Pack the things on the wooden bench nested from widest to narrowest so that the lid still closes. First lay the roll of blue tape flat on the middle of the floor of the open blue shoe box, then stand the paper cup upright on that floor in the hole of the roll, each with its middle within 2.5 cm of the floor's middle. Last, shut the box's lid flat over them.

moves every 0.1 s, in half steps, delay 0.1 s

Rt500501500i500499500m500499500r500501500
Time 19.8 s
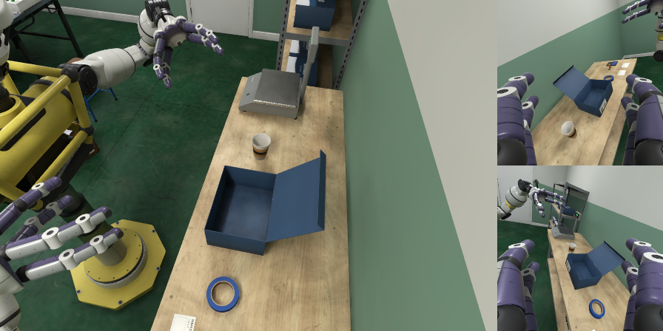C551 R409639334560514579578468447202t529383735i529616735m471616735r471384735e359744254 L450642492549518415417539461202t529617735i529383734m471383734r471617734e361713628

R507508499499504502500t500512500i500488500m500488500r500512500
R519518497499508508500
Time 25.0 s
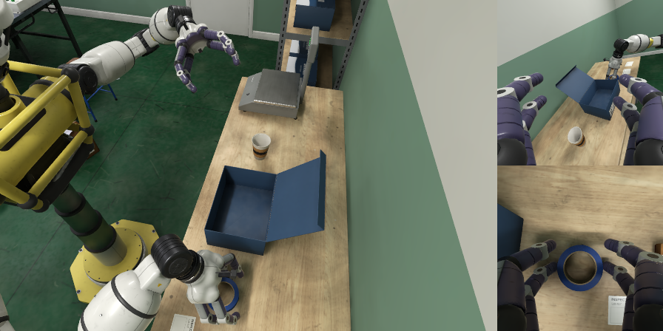C551 R492754320543590496492500400105t529436734i529566735m471567735r471433735e372719250 L472647487545517412416541465169t529600735i529405735m471405735r471595735e363699631

R498500499t500501500i500497500m500496500r500504500 L552512493t500492500i500511500m500511500r500489500e494420509
Rt500505500i500492499m500491499r500509499 L533508498499498497500t500492500i500511500m500511500r500489500e483418510
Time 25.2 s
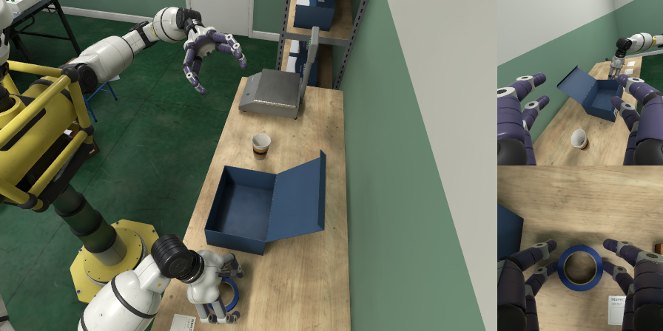C551 R492754320543590496492500400104t529436734i529565735m471566735r471433735e372719250 L479649486544516411416542466157t529595735i529412735m471412735r471588735e364690632

Rt500509499i500487498m500486498r500514498 L525506497t500492500i500511500m500511500r500489500e473396509
Rt500507499i500490499r500514499 L530504495t500491500i500511500m500511500r500489500e480386503
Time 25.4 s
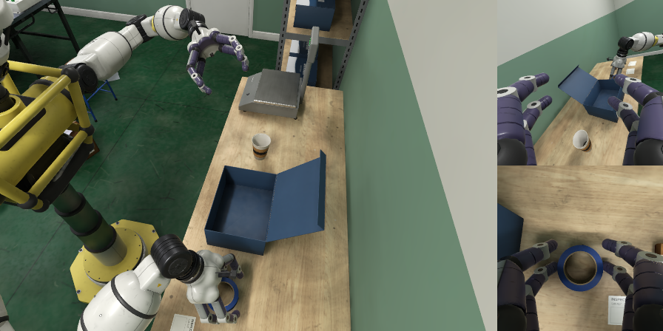C551 R491754320543590496492500400091t529441734i529557734m471565734r471434734e372719250 L482650486544515411416542466142t529588735i529421735m471421735r471579735e360676634

Rt500496500i500506501m500498500r500503500 L533508492501498498500t500491500i500512500m500512500r500488500e493410497
Rm500498500r500504500 L533510494t500491500i500505500m500505500r500495500e503432493
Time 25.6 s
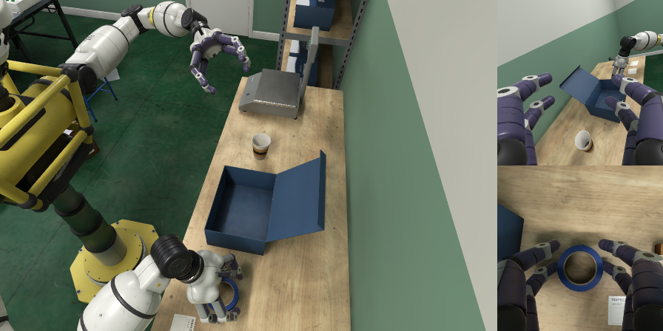C551 R491754319543590496492500400084t529444734i529553733m471565734r471434734e372719250 L484650486544515411416542466132t529583735i529426735m471426735r471574735e359670634

R501498503m500497500 L532506496t500490500i500504500m500504500r500496500e509456493
Rm500496500r500505500 L526504495498500499500t500490500r500498500e511472494
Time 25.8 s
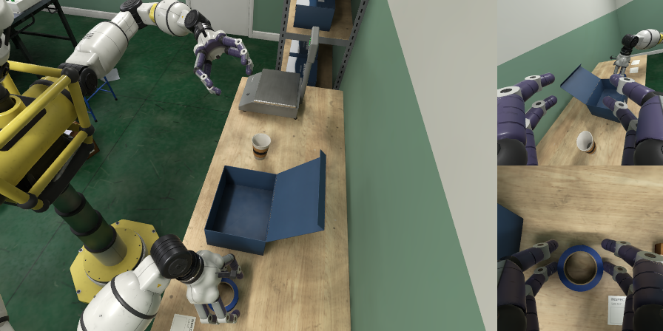C551 R491754319543590496492500400099t529438734i529562735m471566734r471434735e372719250 L488651485544515411416543466120t529576735i529430735m471430735r471570735e361660632

R500500500m500495500r500506500 L523506496t500501500i500503500m500503500r500497500e511478494
Rm500494500 L525504497t500499500i500509500m500509500r500491500
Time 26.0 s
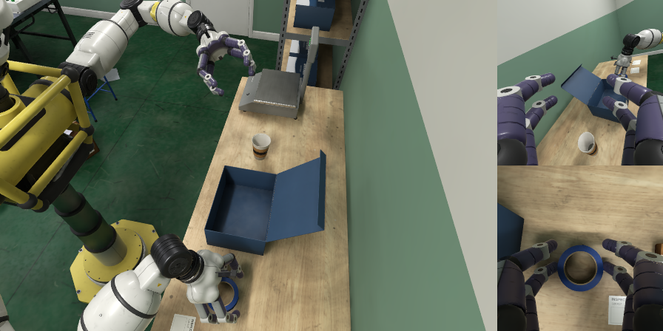C551 R492754320543590496492500400100t529437734i529563735m471566735r471434735e372719250 L490652484544514411416543466114t529571735i529431735m471431735r471569735e362659632

Rr500507500 L524506494i500501500m500501500r500499500e518490492
Rm500493500 L524506494501500498500t500494500i500504500m500504500r500496500e519502495
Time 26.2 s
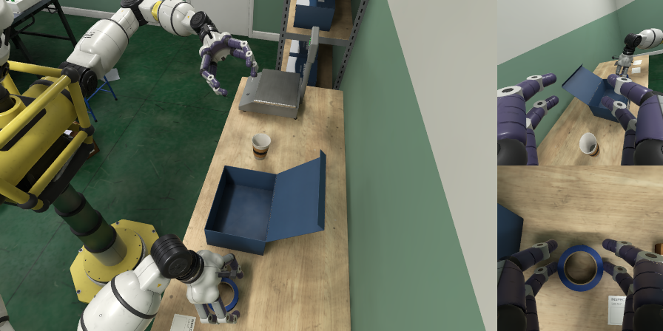C551 R491754319543590496492500400100t529437734i529563735m471566735r471434735e372719250 L493652484543514411416543466110t529572735i529436735m471436735r471564735e364656630

Rr500508500 L525508497t500500499i500497500m500497500r500503500e521512496
Rm500492500 L522506498t500497500i500497500m500497500r500503500e519514497
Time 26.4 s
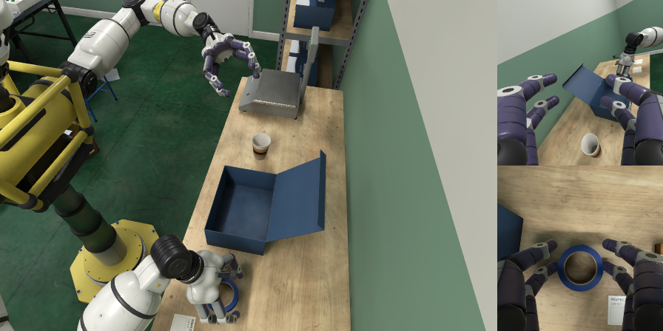C551 R491754319543590496492500400100t529437734i529563735m471566735r471435735e372719250 L495653483543514411416543466108t529569735i529436735m471436735r471564735e366656630

L521506496498498499500e519518497
Rm500491500r500509499 L523504496t500498500e522516494
